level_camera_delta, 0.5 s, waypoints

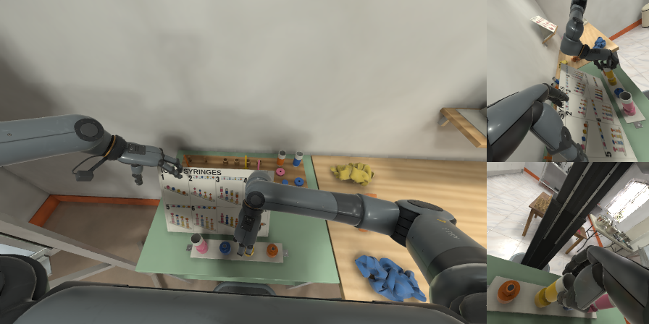R 21 637 161, 0 100 0, -39 0 -92, 29, tips 16 23 123, 25 68 125, 6 68 124, -14 43 56. L -260 471 308, 0 100 0, -96 0 -29, 96, tips 17 12 122, 29 -106 123, 6 -107 125, -13 -40 66. Base. Camera 786, 0 79 62, 100 0 0

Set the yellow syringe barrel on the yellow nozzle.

R499505499500524500485t503519496i499490498m500492498r500499501 L500500500t500500500i500500500m500500500r500500500 B500500500
